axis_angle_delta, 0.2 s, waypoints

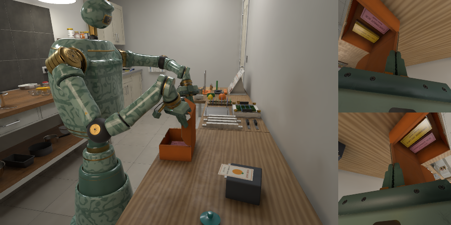R 521 -143 194, 28 43 -86, -83 56 1, 2. L 520 138 193, 27 -43 -86, 84 54 0, 2. Base. Camera 651 -992 500, -21 94 -28, 98 22 -3

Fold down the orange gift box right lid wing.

right position: -0.8 0.7 -0.1; rotation: 0.00 0.04 -1.00 12.3; gripper: 0.0
left position: -0.8 -0.7 0.0; rotation: -0.01 0.04 1.00 12.6; gripper: 0.0
base: 0.0 0.0 0.0
